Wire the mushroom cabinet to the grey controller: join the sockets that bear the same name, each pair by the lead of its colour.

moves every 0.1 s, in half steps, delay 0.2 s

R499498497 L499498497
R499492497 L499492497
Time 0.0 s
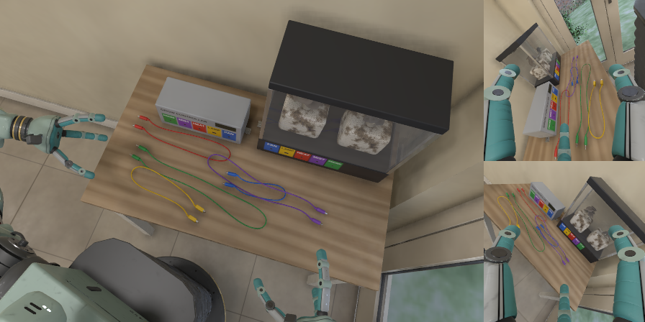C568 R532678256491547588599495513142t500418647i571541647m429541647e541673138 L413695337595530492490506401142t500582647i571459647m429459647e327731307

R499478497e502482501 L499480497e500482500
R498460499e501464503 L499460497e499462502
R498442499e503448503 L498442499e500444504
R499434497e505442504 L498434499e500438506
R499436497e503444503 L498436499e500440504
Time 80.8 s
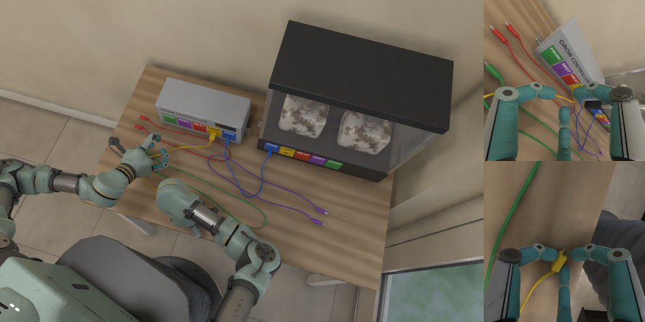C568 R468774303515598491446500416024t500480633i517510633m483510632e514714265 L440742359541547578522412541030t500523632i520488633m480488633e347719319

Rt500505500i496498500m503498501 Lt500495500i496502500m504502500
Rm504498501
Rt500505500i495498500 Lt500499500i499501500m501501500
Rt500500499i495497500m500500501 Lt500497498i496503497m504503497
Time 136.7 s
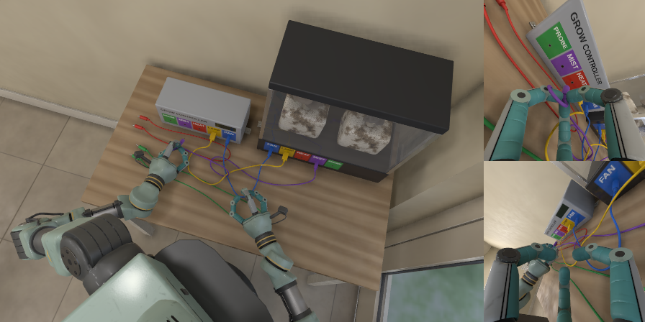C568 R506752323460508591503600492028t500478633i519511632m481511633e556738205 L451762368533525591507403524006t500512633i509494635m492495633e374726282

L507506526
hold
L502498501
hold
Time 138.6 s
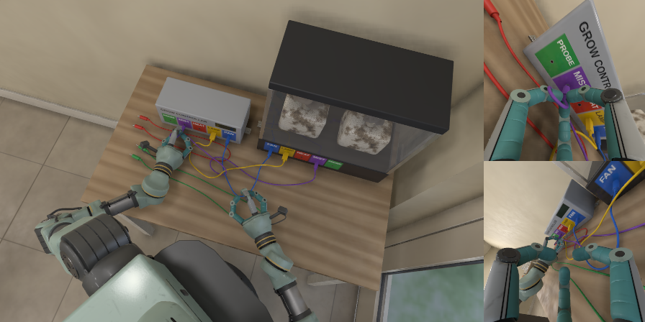C568 R506752323460508591503600492028t500478633i519511632m481511633e556738205 L453765380526521594506402520006t500512633i509494635m491496633e382732287

hold
Lt500485489
hold
hold
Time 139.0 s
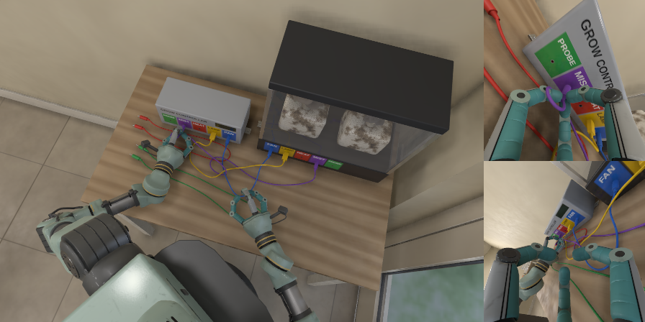C568 R506752323460508591503600492028t500478633i519511632m481511633e556738205 L453765381526521594506402521006t500512633i509493635m491496633e383732288

L504494512
L506492517
L506490524
L508488529503500499500
L507486526
L504482523
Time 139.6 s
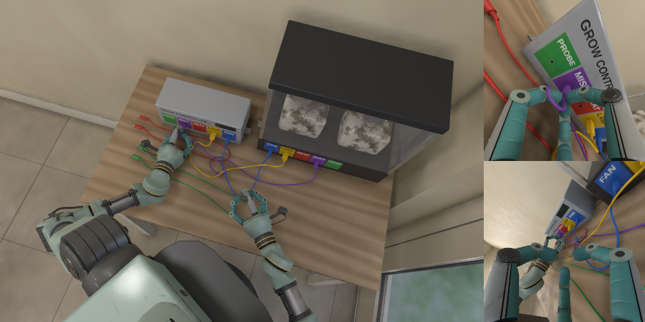C568 R506752323460508591503600492028t500478633i519511632m481511633e556738205 L454765382526522594506402521006t500512632i509493635m491496633e383732289

hold
hold
L503484520
hold
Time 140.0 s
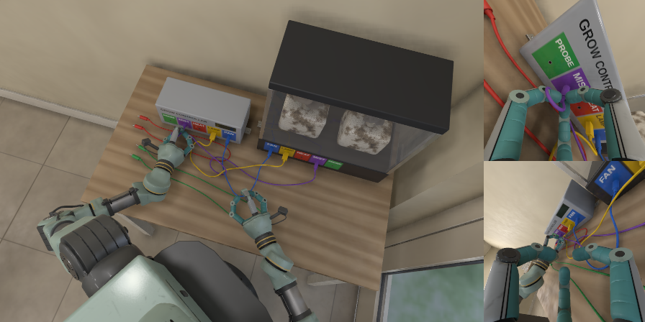C568 R506752323460508591503600492028t500478633i519511632m481511633e556738205 L454765382526522594506402521006t500510632i509492634m491494633e383732289

hold
L501488513
L500492506
L498496499
L496500492
L496500492
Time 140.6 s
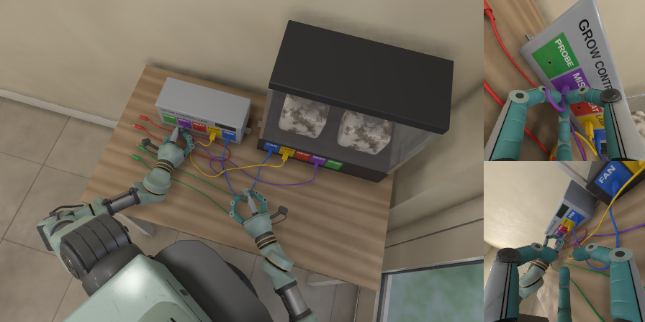C568 R507752323460508591503600492028t500478633i519511632m481511633e556738205 L454765382526521594506402520006t500511632i509492634m491495633e383732289

L496500492
Lt500489492i482513484m517509486
hold
Lt500487491i481514482m518510484
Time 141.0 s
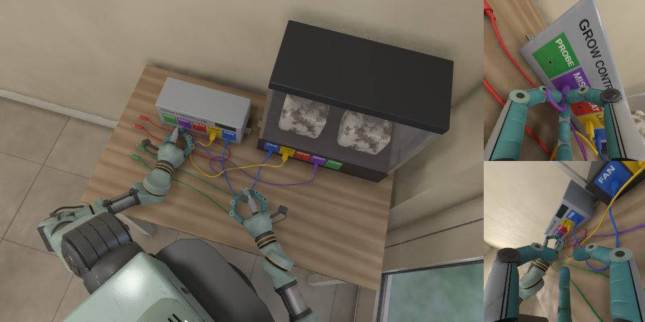C568 R507752323460508591503600492028t500478633i519511632m481511633e556738205 L454765382526520594506402520006t500511633i509493635m491495634e383732288

Lt500486489i479515479m520511482
Lt500488490i481513482m517510484
Lt500497495i492507490m507503492
Lt500508499i506499496m494496498
Lt500511500i511495498m489493499
Lt500512501i513494500m488492501
